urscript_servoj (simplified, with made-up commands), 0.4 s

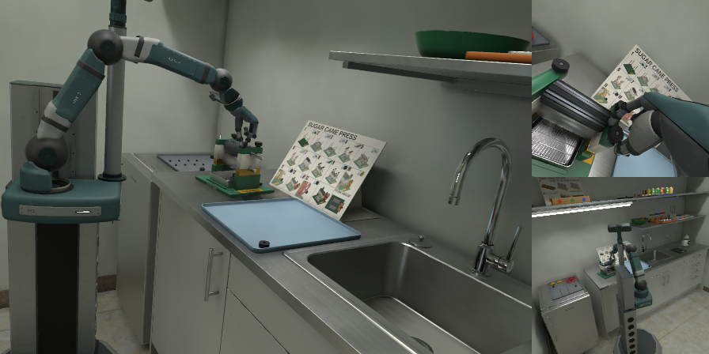R joints -99 19 86 37 0, -54 605 1096, 0 1 -100, -16 99 1, 8, tips -1 30 124, 32 61 126, 7 45 67. Torso joints 571. Base. Camera 1406 212 1371, -92 31 -25, 28 95 12
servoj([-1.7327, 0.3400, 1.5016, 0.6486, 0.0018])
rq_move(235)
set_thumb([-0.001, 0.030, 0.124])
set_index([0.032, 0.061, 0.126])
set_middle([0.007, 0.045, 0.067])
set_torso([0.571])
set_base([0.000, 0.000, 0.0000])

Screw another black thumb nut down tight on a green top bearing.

rq_move(255)
set_thumb([0.015, 0.044, 0.123])
set_index([0.023, 0.045, 0.121])
set_middle([0.007, 0.045, 0.068])
set_base([0.000, 0.000, 0.0004])
